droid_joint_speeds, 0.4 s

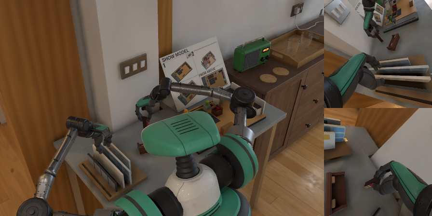R joints 128 59 -99 103 89 -61 20, 605 -192 103, -1 -3 -100, 89 45 -2, 15, tips 15 32 124, 24 62 126, 7 63 125, -10 40 61, -21 40 55. L joints 112 51 -73 109 101 -71 -2, 522 80 144, -1 -1 -100, -48 88 0, 32, tips 15 -23 125, 24 -70 126, 7 -70 125, -10 -40 66, -21 -39 60. Torso joints 111. Base. Camera -401 517 1070, 63 -51 -59, -63 -77 -1

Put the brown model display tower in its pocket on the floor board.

[0.20, 0.25, 0.03, -0.14, 0.04, -0.39, -0.16, 1.00, 0.000, 0.000, 0.000, 0.000, 0.000, 0.000, 0.000, 0.000, 0.000, 0.000, 0.003, -0.006, -0.001, 0.002, -0.006, -0.01, 0.00, 0.00, 0.00, 0.00, 0.01, 0.00, 0.67, 0.000, 0.000, 0.000, 0.000, 0.000, 0.000, 0.000, 0.000, 0.000, 0.000, 0.000, 0.000, 0.000, 0.000, 0.000, 0.002, 0.000, 0.000, 0.000]
